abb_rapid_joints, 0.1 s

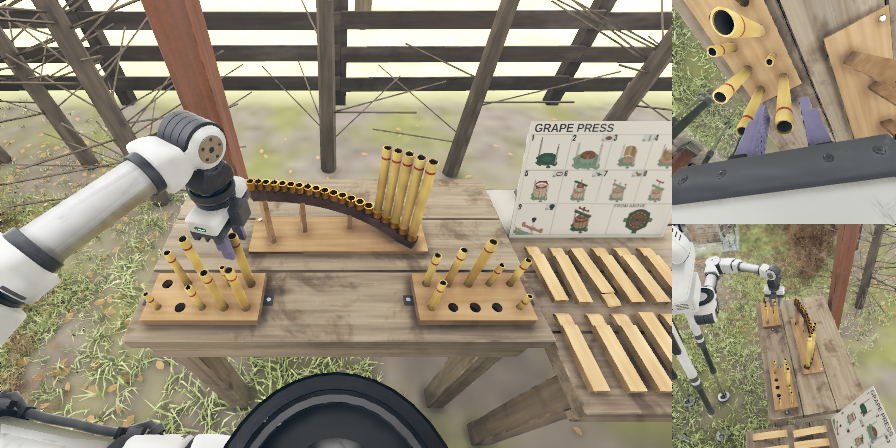R joints -88 96 82 121 81 93 -110, 605 188 168, 1 0 -100, 97 -24 1, 37. Torso joints 601. Base. Head 0 49. Camera 248 0 630, 66 0 -75, 0 -100 0
MoveAbsJ [-88.5,95.7,82.0,121.4,81.4,93.4,-109.6], vmax, fine, tool0;
g_MoveTo 36.6;
Set_torso [601.2];
Set_base [0.0,0.0,0.0];
Set_head [-0.1,48.8];

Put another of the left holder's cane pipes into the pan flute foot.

MoveAbsJ [-88.5,95.8,81.9,121.4,81.3,93.5,-109.6], vmax, fine, tool0;
g_MoveTo 0.0;
